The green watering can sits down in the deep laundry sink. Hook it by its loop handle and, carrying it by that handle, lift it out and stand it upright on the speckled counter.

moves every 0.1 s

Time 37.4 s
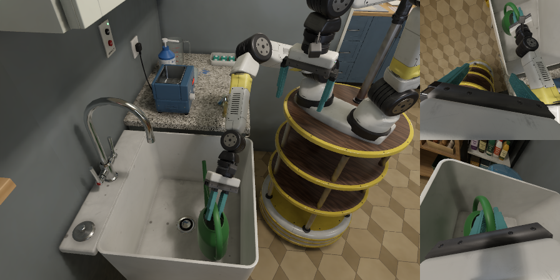C543 R502685357472566430412454491021e543589474 L565599399500600500419500559110e649532429

R491456536499500506500
R490457538499501506500
R492457538499502507500
R493456538498502507500
R493455537498501507500
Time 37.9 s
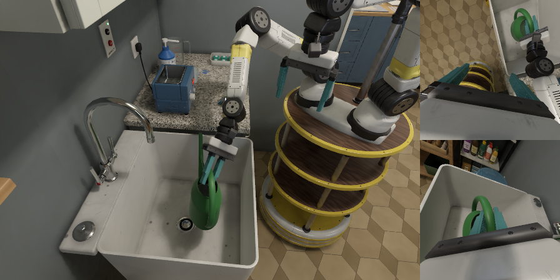C543 R498663377463561430417444495021e544574497 L565599399500600500419500559110e649532429

R494456537499501507500
R497456536500502507500
R499455536500503506500
R500454535500504504500
R500455535500504502500
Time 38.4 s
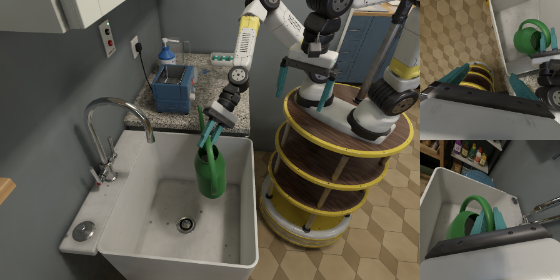C543 R495641397454556431424435499020e555558515 L565599399500600500419500559110e649532429

R501455535500503501500
R502456536501503500500
R502455536500504501500
R503455536500505501500
R503460535500504501500
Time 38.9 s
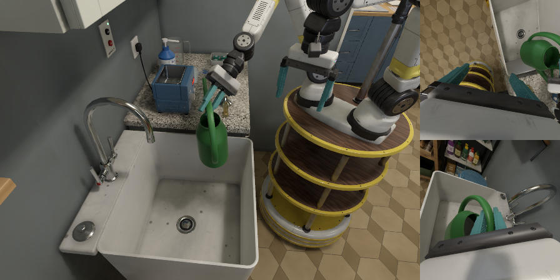C543 R496621414449555434424435503019e581538521 L565599399500600500419500559110e649532429

R503464531500503501500
R502472526500503500500
R502478519500503500500
R502487510
hold
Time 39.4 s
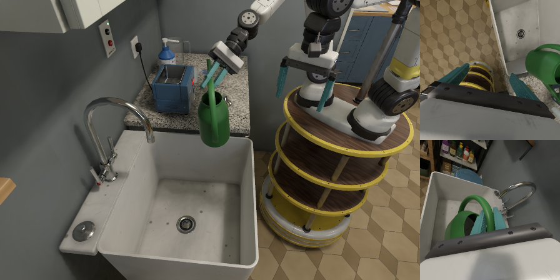C543 R497606427446556437425435507019e598531519 L565599399500600500419500559110e649533429

hold
R502498503
hold
R503497504
R503493510500501500500
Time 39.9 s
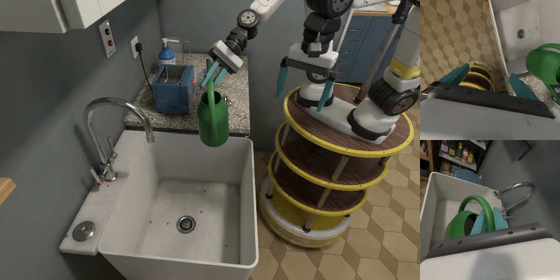C543 R497606427445555437425434508019e598531520 L565599399500600500419500559110e649532429

R503487519501502500500
R503481527502503500500
R503476533501503501500
R502473541500504502500
R502473547501505502500
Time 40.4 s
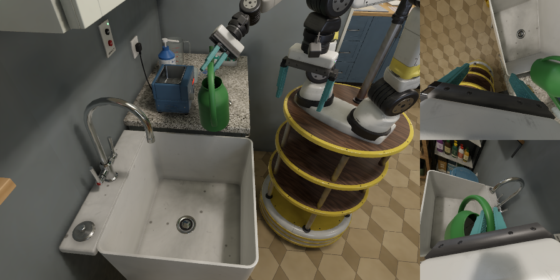C543 R497596442442555440426434511019e612528517 L565599399500600500419500559110e649533429

R503476550502506502500
R503478551501505502500
R503482552501505501500
R504486554501505501500e519499492
R506491555501505502500e516500492
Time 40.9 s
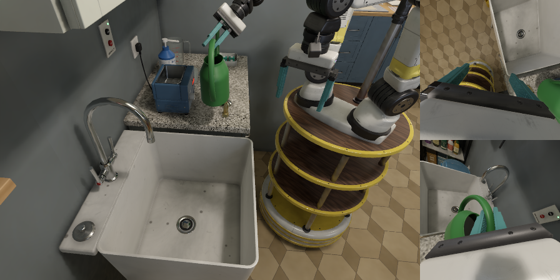C543 R498587467437556446428433516019e628526513 L565599399500600500419500559110e649533429

R507495555502505502500
R507498554502505501500
R507500554501505501500
R507503555501505501500
R508505554502505501500
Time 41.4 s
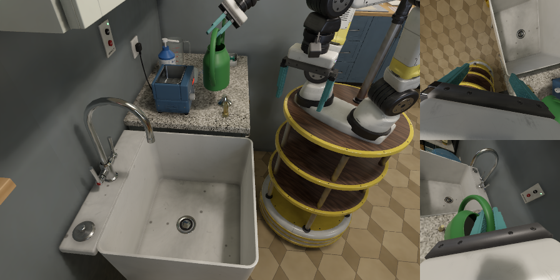C543 R502587499430554453432430522019e633526512 L565599399500600500419500559110e649533428

R508506553502504501500
R509507553501504501500
R509510553501504500500
R509512551501504500500
R508515550501504500500
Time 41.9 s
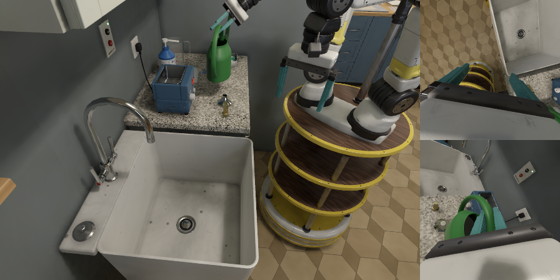C543 R505592525426554459434429525019e629526516 L565599399500600500419500559110e649533428

R509519548501504500500
R508525542502504499500
R507531535501503500500
R506533523501502499500
R505531513
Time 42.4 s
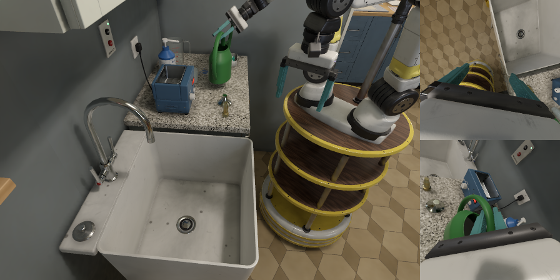C543 R509609548423552464438427528019e619528523 L565599399500600500419500559110e649533428

R504522505
R503515502
R503506501
hold
hold
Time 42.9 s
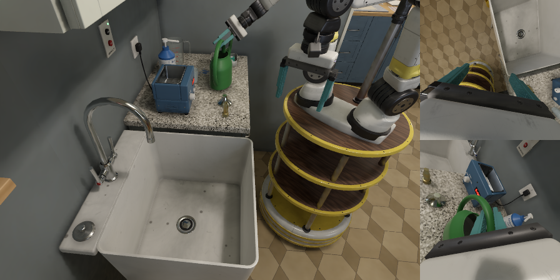C543 R509617550423554465437428529019e614529526 L565599399500600500419500559110e649533428

hold
hold
R502500500
R502502500
R502503501
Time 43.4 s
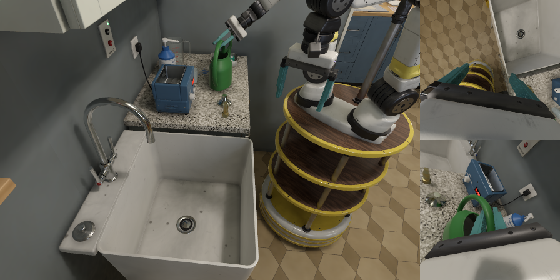C543 R509618549423553465437428528019e613529527 L565599399500600500419500559110e649533428

R503503501
R503503500
R503502500
R502497500
hold
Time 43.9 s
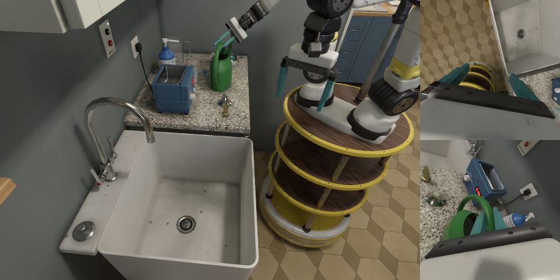C543 R509620550423553465437427528019e613529527 L565599399500600500419500559110e649533428

hold
hold
hold
hold
R505499496502500501500
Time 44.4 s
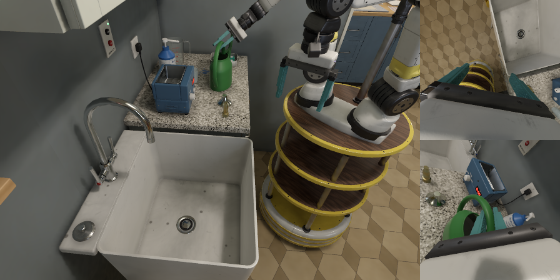C543 R509619550423554465437428528019e613529527 L565599399500600500419500559110e649533428

R507501493504500502500
R506502494503500502500
hold
hold
hold
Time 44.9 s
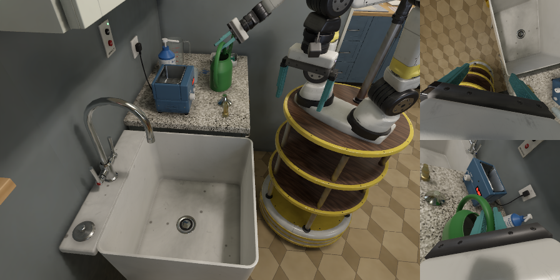C543 R510619548421552467439425526019e615528526 L565599399500600500419500559110e649533428

R502497500501500500500
hold
hold
hold
hold
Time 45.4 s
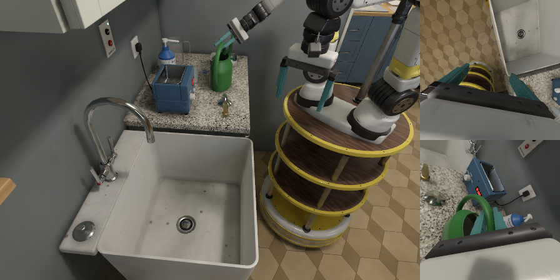C543 R510619548421552467440425526019e615528526 L565599399500600500419500559110e649533428

R502499500500500500536
hold
hold
hold
hold
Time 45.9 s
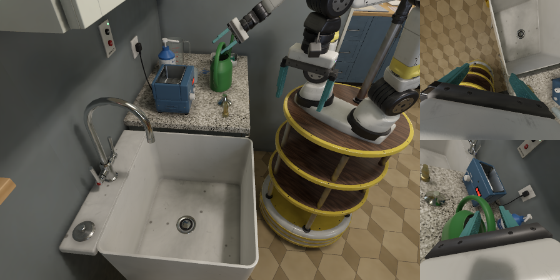C543 R510619548421552467440425526055e615528526 L565599399500600500419500559110e649533428

hold
R504499501
R510498502500500499500
R516495504500500499519
R523488508
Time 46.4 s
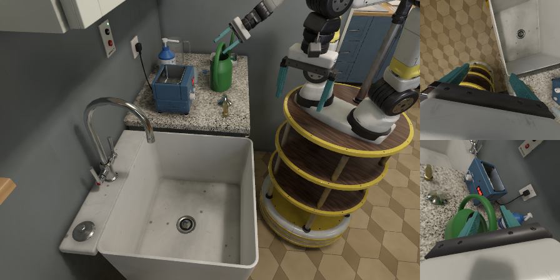C543 R514618549422553467439425526055e617528525 L565599399500600500419500559110e649533428

R528482512500500500540
R531479513500499500540
R531480513500499500540
R530480512500500500523
R527482511
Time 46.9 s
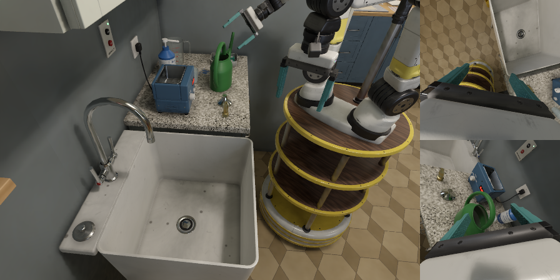C543 R529608556422553467439425526110e628527518 L565599399500600500419500559110e649533428

R522485509
R516489507
R509494504
hold
hold
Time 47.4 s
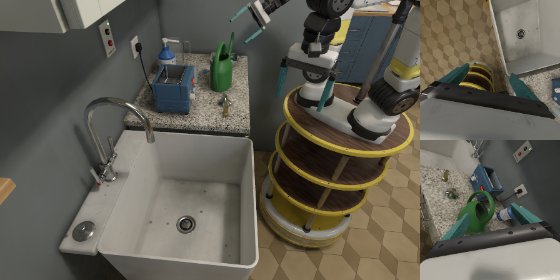C543 R536603558422553467439425526110e631527516 L565599399500600500419500559110e649533428

hold
hold
hold
hold
hold
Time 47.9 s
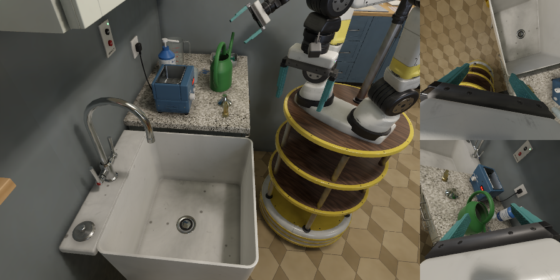C543 R536604558422553467439425526110e631527516 L565599399500600500419500559110e649533428

hold
hold
hold
hold
hold
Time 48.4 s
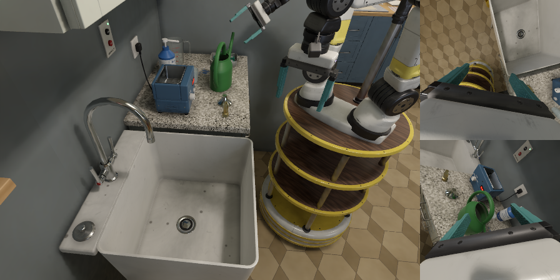C543 R536604558422553467439425526110e631527516 L565599399500600500419500559110e649533428

hold
hold
hold
hold
hold
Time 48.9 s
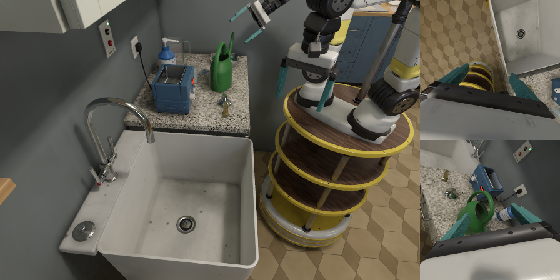C543 R536604558422553467439425526110e631527516 L565599399500600500419500559110e649533428

done
